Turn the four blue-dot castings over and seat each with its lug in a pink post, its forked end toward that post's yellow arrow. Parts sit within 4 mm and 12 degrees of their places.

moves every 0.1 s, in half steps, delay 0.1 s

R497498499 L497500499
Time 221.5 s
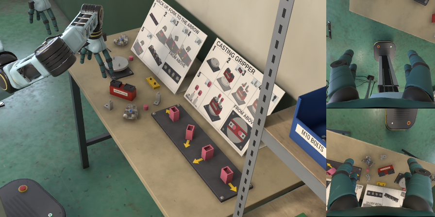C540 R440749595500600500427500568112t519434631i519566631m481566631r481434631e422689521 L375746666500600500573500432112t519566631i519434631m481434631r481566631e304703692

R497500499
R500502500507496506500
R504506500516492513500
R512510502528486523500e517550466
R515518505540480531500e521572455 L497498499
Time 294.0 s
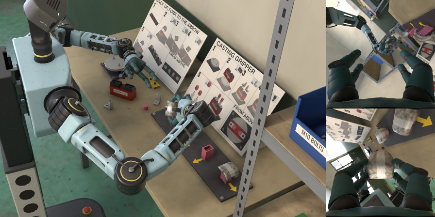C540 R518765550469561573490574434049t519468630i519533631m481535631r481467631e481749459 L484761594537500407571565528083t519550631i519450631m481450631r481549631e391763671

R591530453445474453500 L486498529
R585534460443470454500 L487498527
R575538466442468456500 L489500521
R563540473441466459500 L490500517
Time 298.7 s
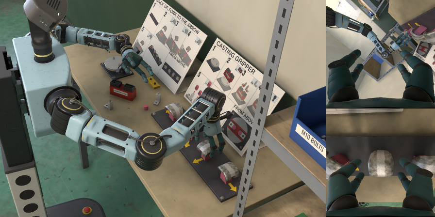C540 R547792536503600502549500413082t519450631i519549631m481549631r481451631e493745479 L481761603537500407571565528083t519550631i519450631m481450631r481549631e386760673

R457398500t500501500
R438398501
R430414502e496468478
R430432502e496462478
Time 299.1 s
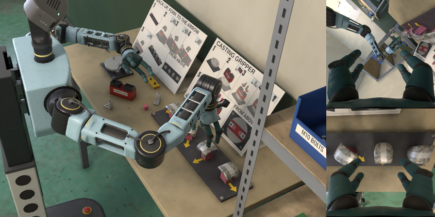C540 R541777536504600503549500413082t519451631i519549631m481549631r481451631e493740476 L480761603537500407571565528083t519550631i519450631m481450631r481549631e386760673

R439452503
R451468502
hold
R485492500
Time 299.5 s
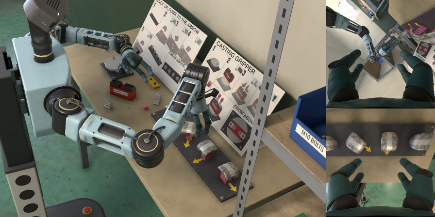C540 R531768537504600502549500413082t519451631i519549631m481549631r481451631e492736473 L480761603537500407571565528083t519550631i519450631m481450631r481549631e386760673

hold
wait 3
R497500499
R497502499
hold
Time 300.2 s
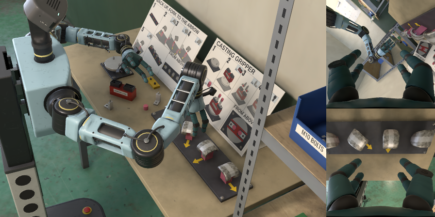C540 R530767537503600502549500413082t519451631i519549631m481549631r481451631e492735472 L480761602537500407571565528083t519550631i519450631m481450631r481549631e386760673

hold
hold
hold
hold
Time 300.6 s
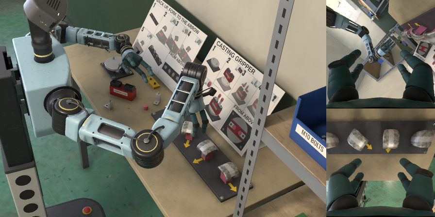C540 R530767537503600502549500413082t519451631i519549631m481549631r481451631e492735472 L480761603537500407571565528083t519550631i519450631m481450631r481549631e386760673

hold
hold
hold
hold
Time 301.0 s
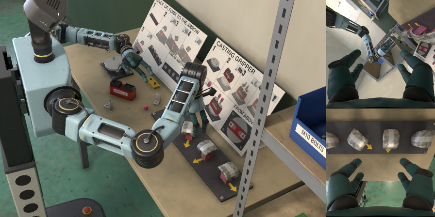C540 R530767537503600502549500413082t519451631i519549631m481549631r481451631e492735472 L480761603537500407571565528083t519550631i519450631m481450631r481549631e386760673

hold
hold
hold
hold
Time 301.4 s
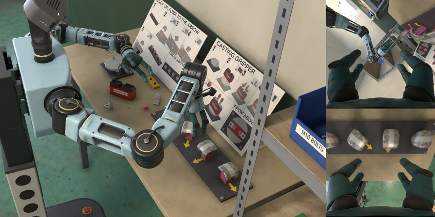C540 R530767537503600502549500413082t519451631i519549631m481549631r481451631e492735472 L480761603537500407571565528083t519550631i519450631m481450631r481549631e386760673

done
